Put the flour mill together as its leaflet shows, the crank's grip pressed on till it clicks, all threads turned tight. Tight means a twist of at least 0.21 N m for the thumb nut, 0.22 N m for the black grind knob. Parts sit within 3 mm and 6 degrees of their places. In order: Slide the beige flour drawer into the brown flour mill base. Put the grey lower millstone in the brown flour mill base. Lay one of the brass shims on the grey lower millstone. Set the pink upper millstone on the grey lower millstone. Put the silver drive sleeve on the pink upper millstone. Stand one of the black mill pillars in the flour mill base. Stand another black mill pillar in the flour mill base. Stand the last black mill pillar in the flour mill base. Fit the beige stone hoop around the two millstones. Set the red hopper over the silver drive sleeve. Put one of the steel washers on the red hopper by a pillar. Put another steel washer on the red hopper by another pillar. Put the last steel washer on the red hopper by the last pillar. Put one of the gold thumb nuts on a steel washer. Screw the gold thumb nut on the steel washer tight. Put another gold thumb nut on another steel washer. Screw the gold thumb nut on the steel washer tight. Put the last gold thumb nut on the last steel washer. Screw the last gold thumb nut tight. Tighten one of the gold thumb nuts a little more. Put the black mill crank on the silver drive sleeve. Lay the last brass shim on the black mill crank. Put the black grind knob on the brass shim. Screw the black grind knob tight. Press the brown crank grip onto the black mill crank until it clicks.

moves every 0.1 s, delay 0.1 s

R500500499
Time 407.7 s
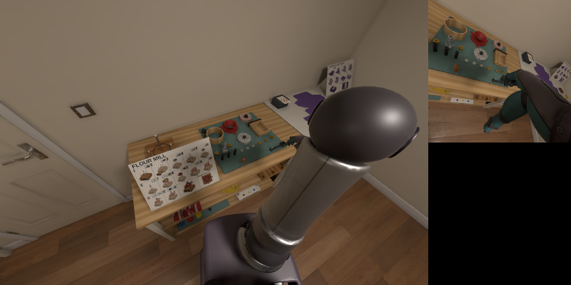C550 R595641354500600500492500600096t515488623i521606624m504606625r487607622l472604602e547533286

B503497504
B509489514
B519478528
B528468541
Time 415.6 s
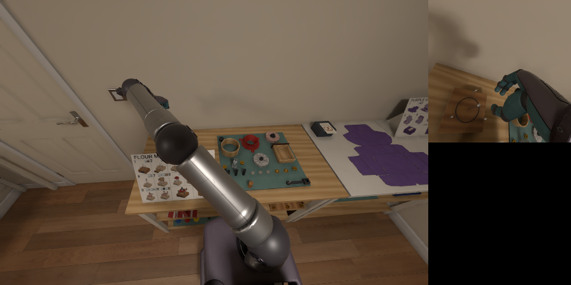C550 R426622404500600500525500597028t515525624i523568625m506568625r490540566l478539559e477567306

R501513499e498518501
R502522498e499526501
R502530498e499530501
R502535498e499532501
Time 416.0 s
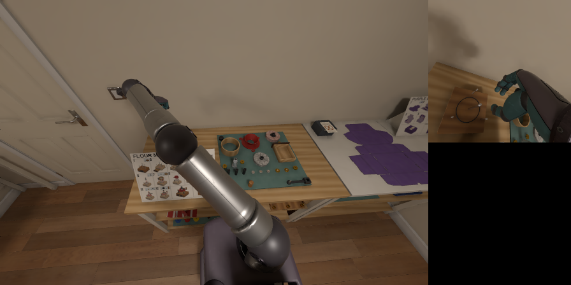C549 R426625404500600500524500597028t515525624i523568625m506568625r490540566l478539559e477570306

R501534499e498533501
R501531499e498532501
R501527499e499531501
R501526499e499531501
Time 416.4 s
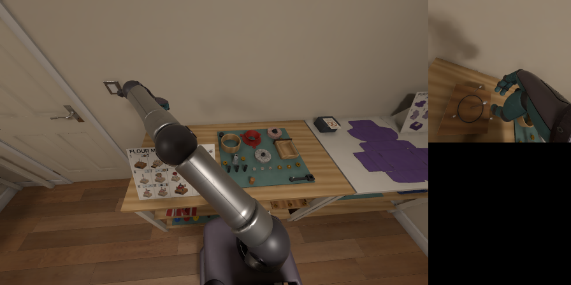C550 R429624404500600500526500597028t515525624i523568625m506568625r490540566l478539559e478567305

R501525499e500531502
R501521499e500530502
R502513499
hold
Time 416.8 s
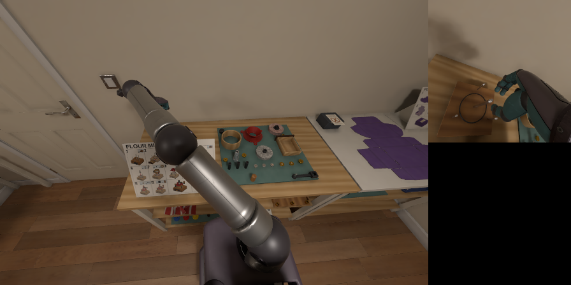C550 R422624404500600500524500597028t515525624i523568625m506568625r490540566l478539559e473568306

hold
hold
hold
R502508499
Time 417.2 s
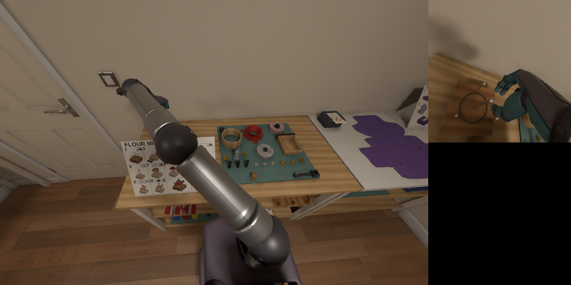C550 R428620400500600500525500597028t515525624i523568625m506568625r490540566l478539559e479565301

R503515499
R503522499500501500500
R502522499
R502522499
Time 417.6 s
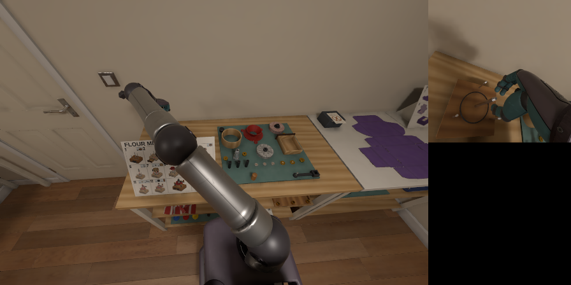C550 R429626400500600500526500597028t515525624i523568625m506568625r490540566l478539559e478566301

R501521499500500500500
R502520499
R502517499
R502512499
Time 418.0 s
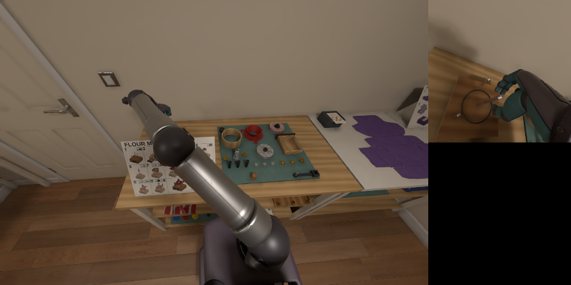C550 R429632400500600500525500597028t515525624i523568625m506568625r490540566l478539559e477567301

hold
hold
Rt500504500i500496500m500496500
hold
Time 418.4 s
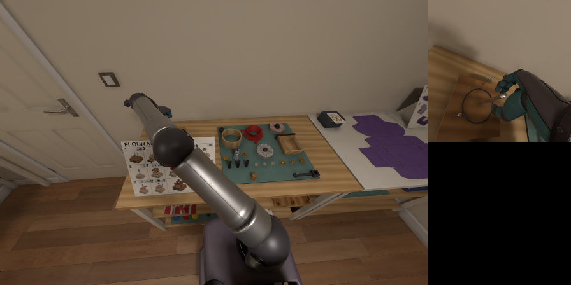C550 R429635400500600500525500597028t515525624i523568625m506568625r490540566l478539559e476568301

Ri500496500m500496500
Rt500503500i500496500m500496500
Rt500503500i500496500m500496500
Ri500495500m500496500
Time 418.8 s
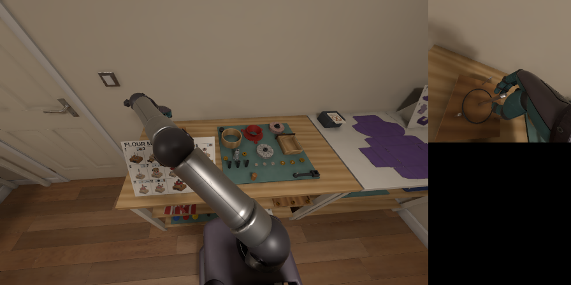C550 R429635400500600500525500597018t515530624i523563625m506562625r490540566l478539559e476568301

Rt500503500i500495500m500496500
Rt500503500i500495500m500496500
Ri500495500m501500500
Rt500503501i500495500
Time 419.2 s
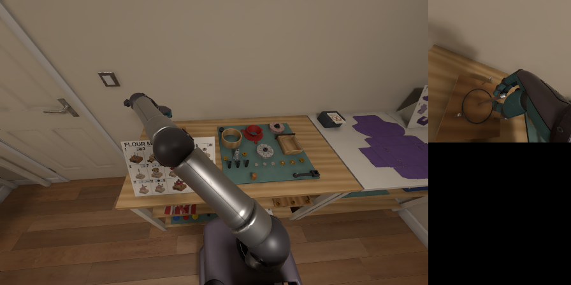C550 R429635400500600500526500597010t515533624i523557626m506559626r490540566l478539559e476568301

Rt500503501i500499500m500501500
Rt500504500
Rt500506500
Rt500506500
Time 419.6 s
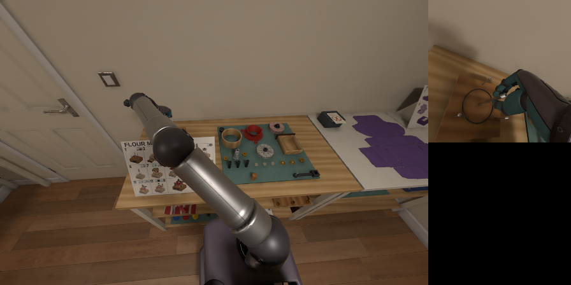C550 R429635400500600500525500597005t515538625i524556626m506560626r490540566l478539559e476568301

Rt500505500
Rt500505498i499496499m500496499
Rt501514493i498491496m500491496r500500498l501500498
Rt503523489i497487495m499487494r500500497
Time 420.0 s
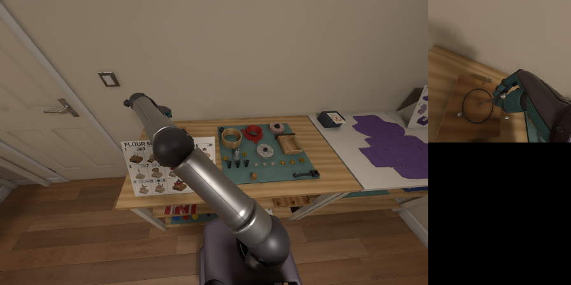C550 R429635400500600500525500597001t515541625i523555626m506560626r490540566l478539559e476568301

Rt503525487i498488494m499487493l501500497
Ri499492497m499486493r500500497
Rt503525487i498492496m500485493r500500497l501500497
Rm500486493r500500497
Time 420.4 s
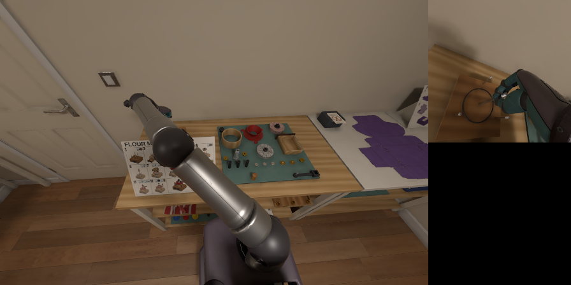C550 R429635400500600500525500597000t516543623i523548623m505558625r490540563l479539556e476568301

Rt503525487m500486493r500500497l500500498
Ri498490496r500500497l500500498
Rl500500498
R502496501
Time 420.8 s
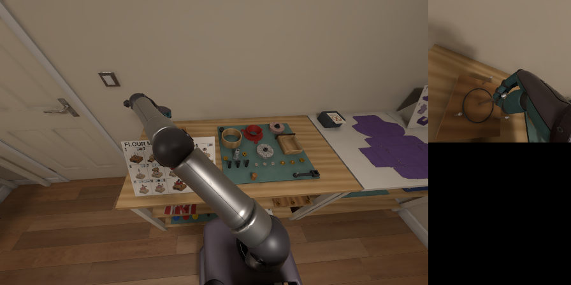C550 R429635400501600500525500597000t514543623i522549624m505558625r490539559l479539553e476568301

R502494501t504526487i498490495r500501498l500501499
R502492501
R502489501
R502487501r499501499l500501499
R502485501
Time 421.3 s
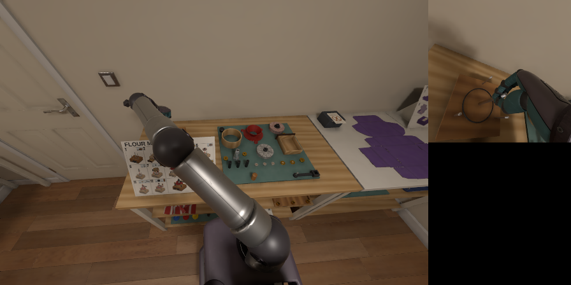C550 R429634399501600499526500597000t515543623i523548623m505557625r491540557l479540552e477568301

R501487502
Rt505526487m500494497r500502499l500501499
R501492504
hold
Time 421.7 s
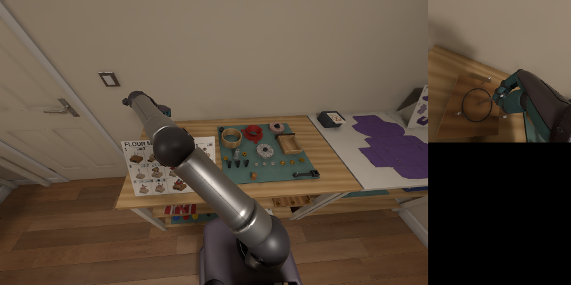C550 R429632399501600499526501597000t513544623i523546623m505550621r490541556l478541551e477567301

hold
hold
R501499500500500500500
hold
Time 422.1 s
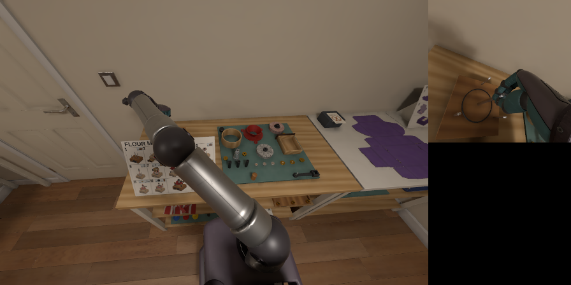C550 R429632399501600499526501597000t513544623i523546623m504550622r490543556l478542550e477567301

R501499500
hold
hold
Rt506526487i498493497l500500501
Rt504513494i499501500m501501500r500499502l500500502
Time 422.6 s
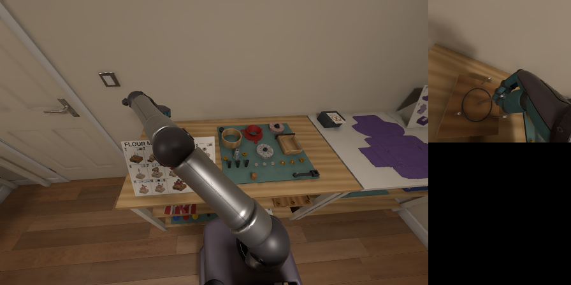C550 R429632398501600498526501597000t513544623i523546623m504550622r490543556l478542550e477567301

Rt502494499i502513502m501512502r500498506l501497504
Rt501483501i502520503m501518504r500498509l501498505
Rt501481502i503520503m500520505
Rt501483502i501517502m501517504l500500502
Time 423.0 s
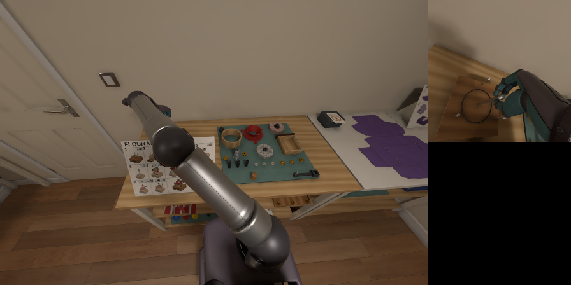C550 R429632399501600499526501597012t514534623i524560625m505562624r490540563l479540555e477567301

Rt500494500i499506500m501504500r500500502l500500502
Rt501500500i499501500m501499500
Rt500503500i499497500m501496499l500500502
Rl500500502
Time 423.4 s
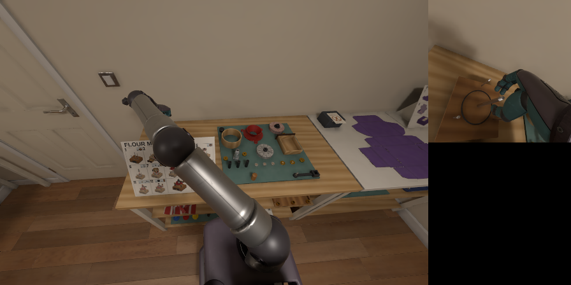C550 R429632399501600499526501597030t515525624i524569626m506569626r490540566l478540557e477567301

Rt500501500
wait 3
R501493499e499496501
R501485499e499487501
R501475499e500478501
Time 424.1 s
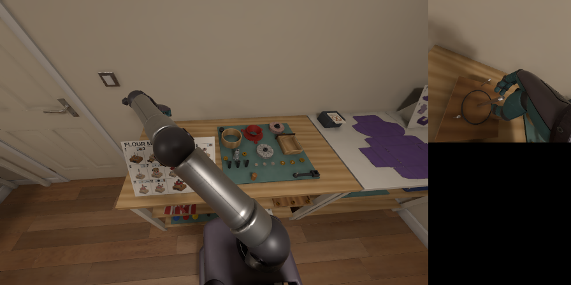C550 R429632399501600499526501597026t515526624i524567626m507568625r490540566l478540559e477567301

R502467499e500473501
R502464499e501472501
R502466499e500473501
R501470499e500474501
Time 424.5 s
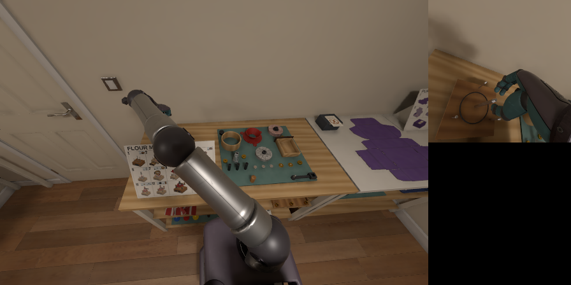C549 R431629401501600499525501597026t515526624i524567626m507568625r490540566l478540559e480564303

R501473499e499474501
R501477499e498475501
Re498483501
hold
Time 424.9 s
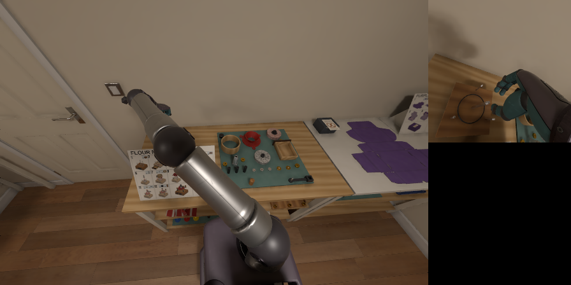C550 R426631402501600499525501597026t515526624i524567626m507568625r490540566l478540559e475567304

hold
hold
hold
R516502498499496499500
R532506499498491498500
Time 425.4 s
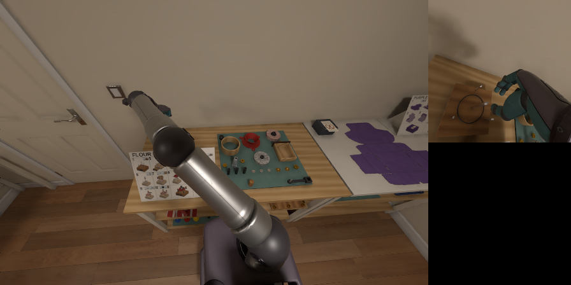C550 R429631402501600499526501596026t515526624i524567626m507568625r490540566l478540559e477566303

R550511499494487496500
R561514500490484495500
R567517500487482494500
R568519501485482494500
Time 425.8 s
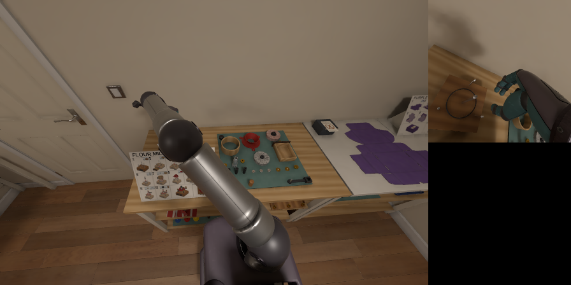C550 R442634402505600494515505599026t515526624i524567626m507568625r490540566l478540559e483558303

R569519500486482494500
R568519500488482493500
R569518499492481492500
R569519498495481492500
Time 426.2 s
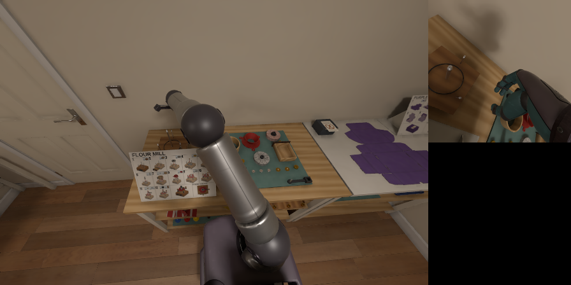C550 R464640401514597480496521598026t515526624i524567626m507568625r490540566l478540559e496553309

R569519498498480493500
R569519497499480493500
R570519498499480493500
R570519497499480493500
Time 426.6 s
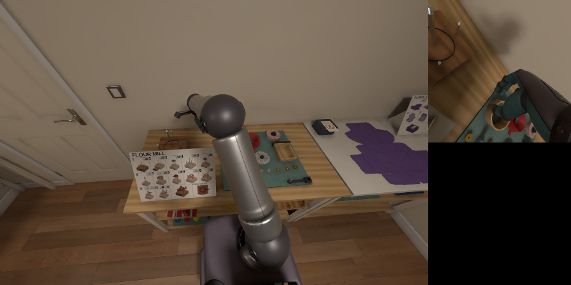C550 R486647401527594481476526594026t515526624i524567626m507568625r490540566l478540559e507548312

R570519497500481493500
R569519497500481493500
R569519497500480492500
R569519497500480492500
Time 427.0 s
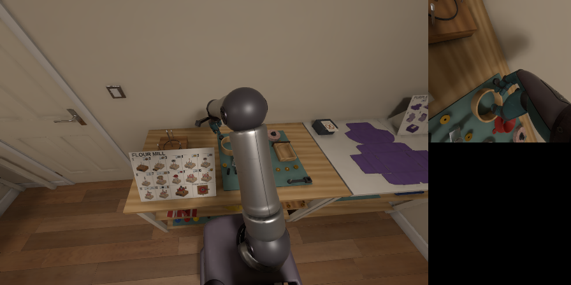C550 R509653401538592487459529586026t515526624i524567626m507568625r490540566l478540559e518546314

R570520497499480493500
R570520497499480493500
R570520497499480493500
R570520497500480493500
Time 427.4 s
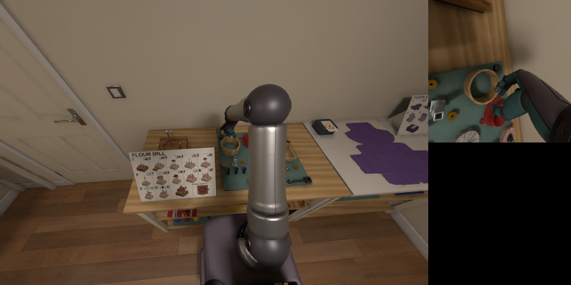C550 R532660400548588496443534575026t515526624i524567626m507568625r490540566l478540559e532546317

R570520497500481493500
R570520497500480493500
R570519497500480494500
R570519497501479496500
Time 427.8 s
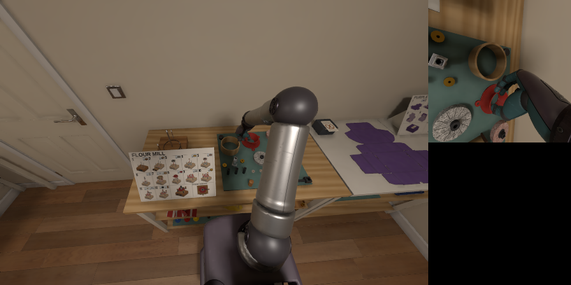C550 R554666400554584507431540561026t515526624i524567626m507568625r490540566l478540559e549549319

R570519496502478499500
R570519496503477502500
R569518496503476504500
R569517497503476506500
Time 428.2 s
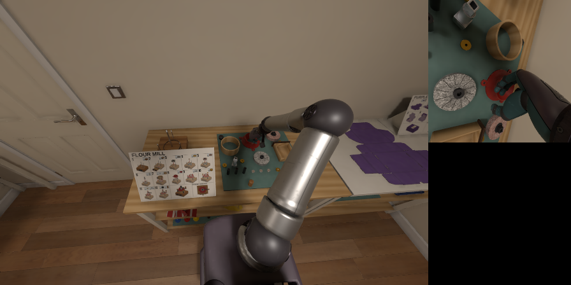C550 R576673400553582521420541543026t515526624i524567626m507568625r490540566l478540559e574557316

R568516497502476505500
R565515497501478504500
R554513497501482502500
R540511497500487500500
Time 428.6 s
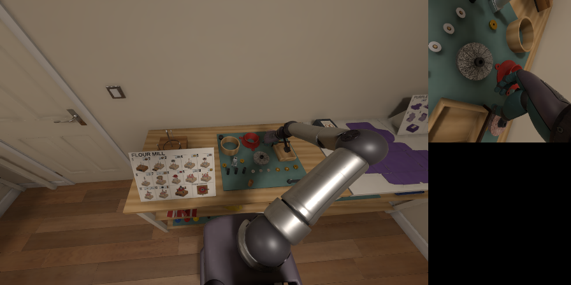C550 R597679400541584535409535521026t515526624i524567626m507568625r490540566l478540559e599574306

R523506498500492499500
hold
R503500499
hold
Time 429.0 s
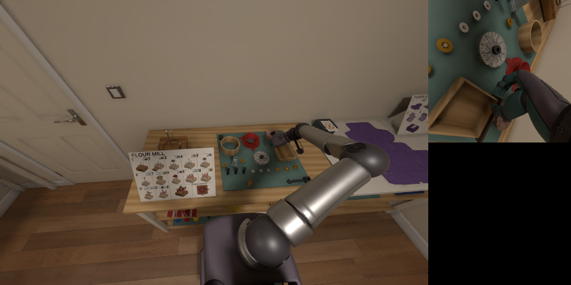C550 R608682399536584540407535510026t515526624i524567626m507568625r490540566l478540559e605582304

hold
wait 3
R497499499
R496499500
hold
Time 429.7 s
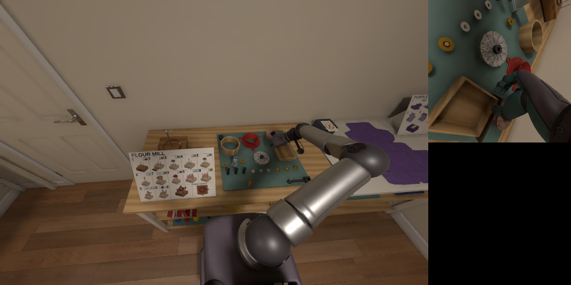C550 R608682399536584540407536510026t515526624i524567626m507568625r490540566l478540559e605583304

hold
hold
R500500498
R500506497502501499500
R501512495504501499500
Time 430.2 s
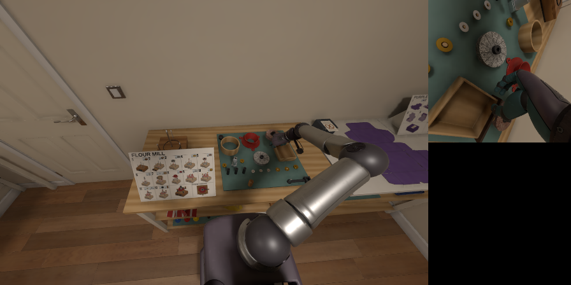C550 R607682399536584540407536510026t515526624i524567626m507568625r490540566l478540559e605582304

R501517495504501499500
R501518496
R500518498
R500517499
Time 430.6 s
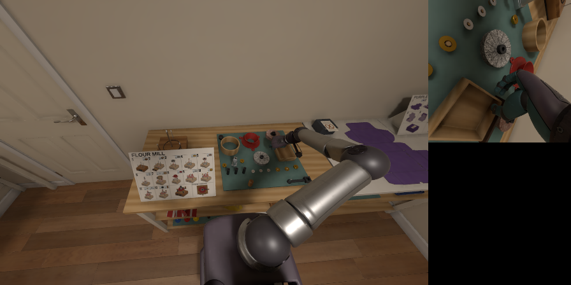C550 R608686399538582543407536512026t515526624i524567626m507568625r490540566l478540559e606585303

R499515499
R499512499
R499508499
hold
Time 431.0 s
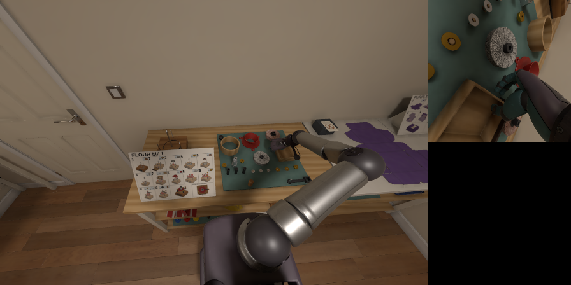C550 R608692398538582543408536512026t515526624i524567626m507568625r490540566l478540559e607588304

hold
Rt500505500i500493500m500495500
hold
Rt500505500i500493499m500495500
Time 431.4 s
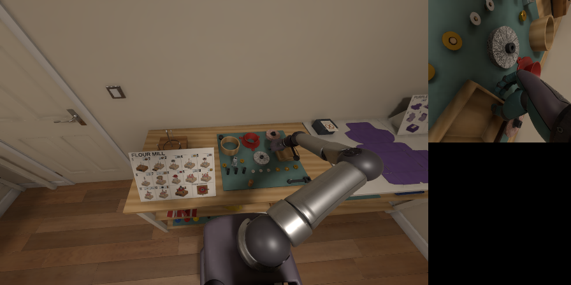C550 R608693398538582543408536512025t515527624i524566626m507567625r490540566l478540559e607589304

Rt500504500i500493499m500495500
Rt500504500i500494500m500495500
Rt500504500m500495500
Rt500505500i500499500m500495500
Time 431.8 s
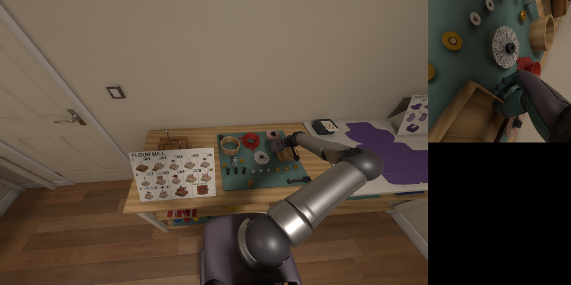C550 R608693398538582543408536512009t515533624i524556626m507559625r490540566l478540559e607589304

Rt500505500m500495500
Rt500500499m500495500
Rt500503499i499497499m499499499
Rt501509497i499495499m499496498r500500499l501500499
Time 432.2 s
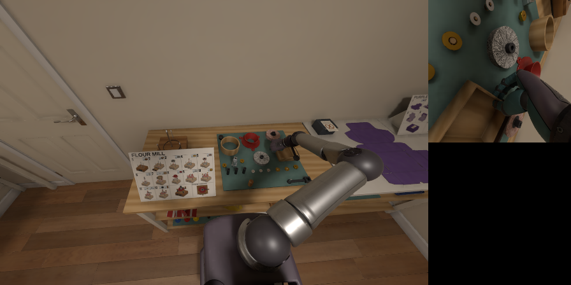C550 R608693398538582543408536512006t515535625i524556626m507555626r490540566l478540559e607589304

Rt502516495i498492498m499495497r500500497l501500497
Rt502517494i498492497m500493496
Rr500500497
Rr500500497l501500498
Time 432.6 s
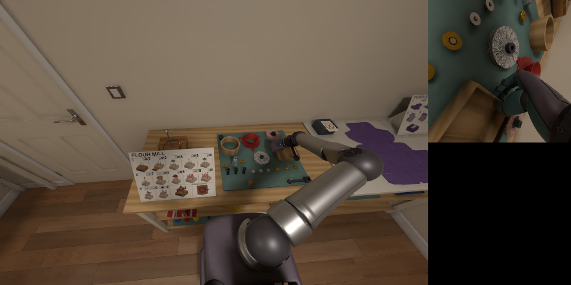C550 R608693398537582543407536512002t515537624i523554626m506554625r490540563l479540557e607589304

Rm499494497l501501498
Rt501515495r500500497l500501498
hold
Ri499492497r500501497l500500498
